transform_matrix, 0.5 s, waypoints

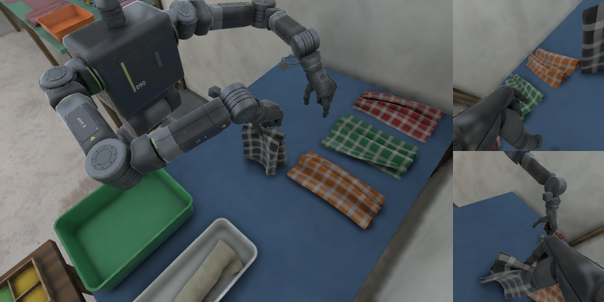R 469 104 172, 0 3 -100, 0 100 3, 0, tips 15 34 125, 17 52 126, 6 45 64, -10 42 57, -22 41 52. L 519 342 101, 0 0 -100, -97 26 0, 47, tips 15 -4 124, 15 -89 125, 6 -43 74, -10 -40 66, -21 -39 60. Base. Camera 779 -311 740, -48 39 -79, 74 66 -12
right matrix: -1.000 0.000 0.003 0.469 0.000 1.000 0.028 0.104 -0.003 0.028 -1.000 0.172; gripper: 0.000; thumb: 0.015 0.034 0.125; index: 0.017 0.052 0.126; middle: 0.006 0.045 0.064; ring: -0.010 0.042 0.057; little: -0.022 0.041 0.052
left matrix: -0.257 -0.966 -0.003 0.519 -0.966 0.257 -0.002 0.342 0.003 0.002 -1.000 0.101; gripper: 0.047; thumb: 0.015 -0.004 0.124; index: 0.015 -0.089 0.125; middle: 0.006 -0.043 0.074; ring: -0.010 -0.040 0.066; little: -0.021 -0.039 0.060
base: 0.000 0.000 0.000

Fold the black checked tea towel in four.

right matrix: -1.000 -0.001 -0.003 0.469 -0.001 0.991 0.136 0.055 0.003 0.136 -0.991 0.116; thumb: 0.016 0.042 0.122; index: 0.018 0.042 0.123; middle: 0.006 0.044 0.065; ring: -0.011 0.042 0.057; little: -0.021 0.041 0.052
left matrix: -0.247 -0.969 -0.010 0.519 -0.969 0.246 0.005 0.343 -0.002 0.011 -1.000 0.101; gripper: 0.048; thumb: 0.015 -0.005 0.124; index: 0.015 -0.090 0.125; ring: -0.010 -0.041 0.066
